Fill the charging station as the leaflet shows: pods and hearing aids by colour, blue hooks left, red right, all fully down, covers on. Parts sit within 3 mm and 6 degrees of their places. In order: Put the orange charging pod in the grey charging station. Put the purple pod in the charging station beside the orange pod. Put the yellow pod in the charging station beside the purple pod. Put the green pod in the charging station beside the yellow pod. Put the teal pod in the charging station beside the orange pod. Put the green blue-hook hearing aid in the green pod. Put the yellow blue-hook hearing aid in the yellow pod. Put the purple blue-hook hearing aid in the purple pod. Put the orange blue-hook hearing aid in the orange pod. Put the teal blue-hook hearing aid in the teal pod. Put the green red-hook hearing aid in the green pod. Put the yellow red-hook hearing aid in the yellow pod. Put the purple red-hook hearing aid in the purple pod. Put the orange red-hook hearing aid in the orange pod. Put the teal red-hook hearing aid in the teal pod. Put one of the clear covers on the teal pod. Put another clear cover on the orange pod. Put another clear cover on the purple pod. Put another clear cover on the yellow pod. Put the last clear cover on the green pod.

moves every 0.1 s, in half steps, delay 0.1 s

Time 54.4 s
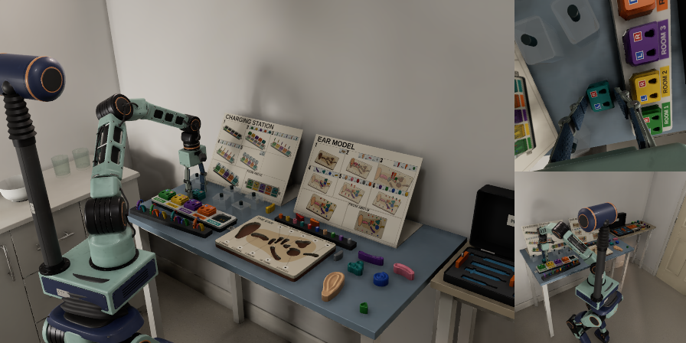C523 R428723731500600500436500423062e379618667

R500500500500498500460
R502500499500500500460
R500500500500500500460
R500500500500500500490
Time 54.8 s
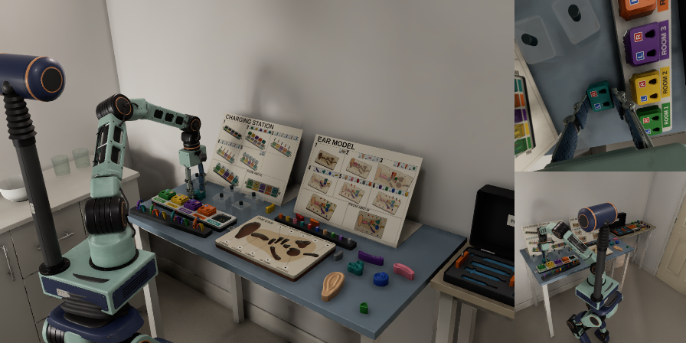C523 R429723731500600500436500423049e379618667

R500500500500500500490
R500490500500500500490
R500472500
R503444495
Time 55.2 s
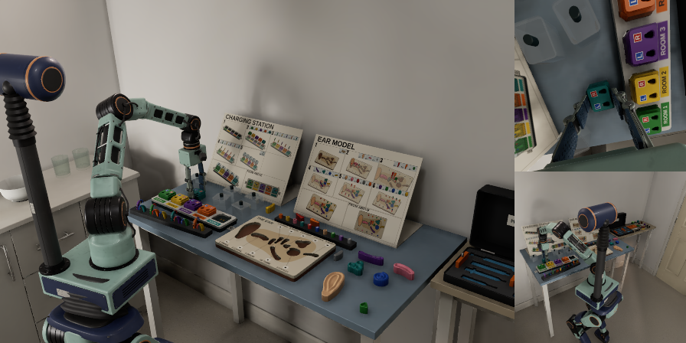C523 R429722731500600500436500423049e379618667

R508416485
R523418456501502502500
R544450415
R561482385498502501500
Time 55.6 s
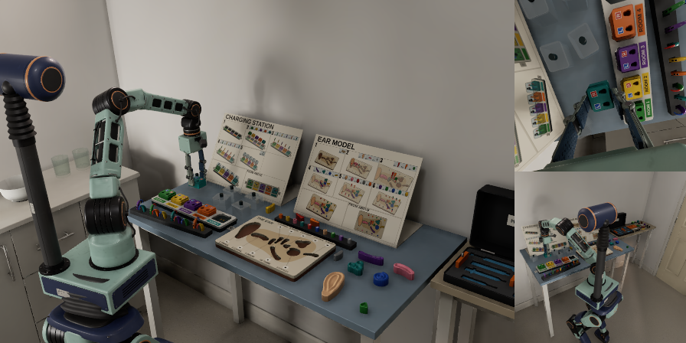C523 R434706720500600501436501423049e381608656

R562496376498502501500
R562500376e516466448
R562500376498502499500
R561506385498504499500
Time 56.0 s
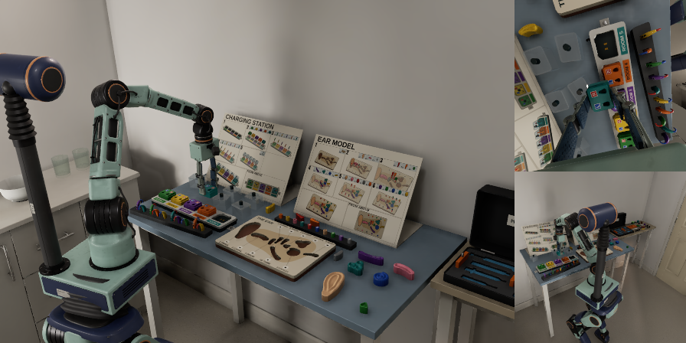C523 R446705697499600501435501424049e384601646

R555516395
R540526422498502501500
R524532454
R510528478
